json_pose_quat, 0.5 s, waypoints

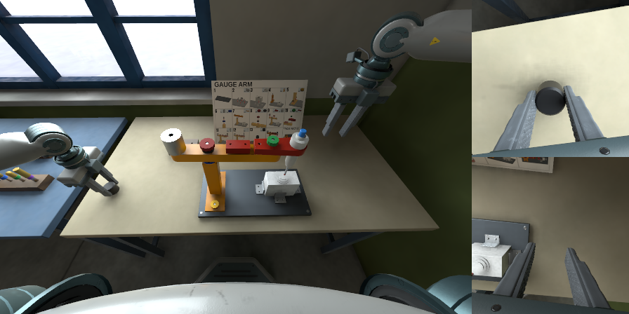R 531 -327 219, 0 0 -100, -3 -100 0, 46. L 431 488 21, 0 0 -100, 100 1 0, 41. Base. Head 0 50. Camera 131 1 566, 64 0 -77, 0 -100 0
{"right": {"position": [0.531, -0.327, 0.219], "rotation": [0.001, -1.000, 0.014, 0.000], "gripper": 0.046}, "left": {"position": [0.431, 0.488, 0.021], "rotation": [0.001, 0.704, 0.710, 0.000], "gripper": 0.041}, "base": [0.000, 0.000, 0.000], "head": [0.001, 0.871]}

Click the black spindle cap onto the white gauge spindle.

{"right": {"position": [0.531, -0.328, 0.219]}, "left": {"position": [0.475, 0.396, 0.091], "gripper": 0.031}, "head": [0.000, 0.871]}
